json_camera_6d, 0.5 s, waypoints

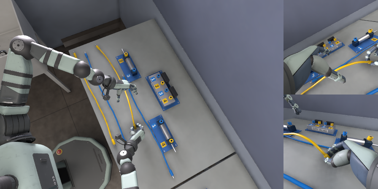R -36 170 974, -27 -40 88, 94 -32 15, 8, tips 13 29 104, 20 50 105, 6 50 106, -9 36 46. L -74 9 913, 16 65 74, -89 43 -18, 81, tips 13 10 103, 20 -89 104, 5 -89 106, -8 -34 56. Base. Camera 1009, 5 -31 -95
{"right": {"position": [-0.036, 0.170, 0.974], "rotation": [-0.218, -0.862, -0.458, 0.937, -0.316, 0.148], "gripper": 0.008, "thumb": [0.013, 0.029, 0.104], "index": [0.020, 0.050, 0.105], "middle": [0.006, 0.050, 0.106], "ring": [-0.009, 0.036, 0.046]}, "left": {"position": [-0.074, 0.009, 0.913], "rotation": [0.436, 0.628, -0.645, -0.886, 0.427, -0.183], "gripper": 0.081, "thumb": [0.013, 0.010, 0.103], "index": [0.020, -0.089, 0.104], "middle": [0.005, -0.089, 0.106], "ring": [-0.008, -0.034, 0.056]}, "base": [0.000, 0.000, 0.000]}

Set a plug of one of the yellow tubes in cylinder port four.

{"right": {"position": [-0.033, 0.165, 0.947], "rotation": [-0.173, -0.805, -0.568, 0.940, -0.307, 0.149], "gripper": 0.000, "thumb": [0.015, 0.049, 0.096], "index": [0.018, 0.039, 0.101], "middle": [0.004, 0.040, 0.100], "ring": [-0.009, 0.036, 0.046]}, "left": {"position": [-0.079, -0.007, 0.903], "rotation": [0.436, 0.628, -0.645, -0.886, 0.427, -0.183], "gripper": 0.064, "thumb": [0.013, -0.002, 0.104], "index": [0.020, -0.077, 0.106], "middle": [0.005, -0.078, 0.105], "ring": [-0.008, -0.034, 0.055]}, "base": [0.000, 0.000, 0.000]}
